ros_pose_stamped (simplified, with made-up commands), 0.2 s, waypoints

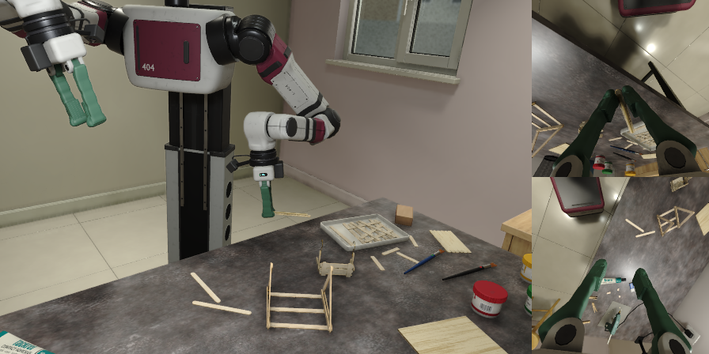R 528 66 343, -14 26 -96, 43 88 18, 43. L 194 305 67, 4 16 -99, -98 -18 -7, 8. Camera 1098 502 503, -91 -21 -35, -25 97 6
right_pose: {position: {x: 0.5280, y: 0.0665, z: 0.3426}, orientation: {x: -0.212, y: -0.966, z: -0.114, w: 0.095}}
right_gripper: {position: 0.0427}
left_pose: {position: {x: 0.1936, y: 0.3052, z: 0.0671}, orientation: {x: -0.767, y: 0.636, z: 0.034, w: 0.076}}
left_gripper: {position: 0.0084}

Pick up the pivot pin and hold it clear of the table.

right_pose: {position: {x: 0.5287, y: 0.0725, z: 0.3191}, orientation: {x: -0.283, y: -0.938, z: -0.153, w: 0.128}}
right_gripper: {position: 0.0237}
left_pose: {position: {x: 0.2280, y: 0.3033, z: 0.0749}, orientation: {x: -0.849, y: 0.522, z: 0.026, w: 0.083}}
left_gripper: {position: 0.0000}
